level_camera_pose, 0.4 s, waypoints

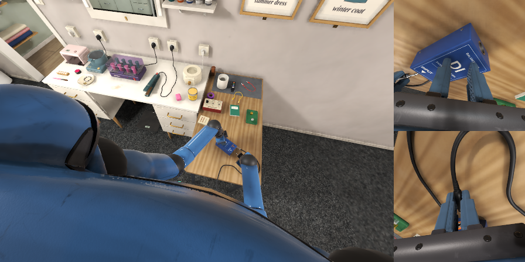R 297 901 295, 18 92 35, -71 37 -60, 11. L 180 875 413, 38 92 4, -10 0 100, 29. Base. Camera 1656, 0 87 49, 100 0 0
R574725324518592535429537440011 L545719353538592504490500600029 B500500500

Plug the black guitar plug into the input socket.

R572727325517590540440542432000 L545723353537593503490500600029
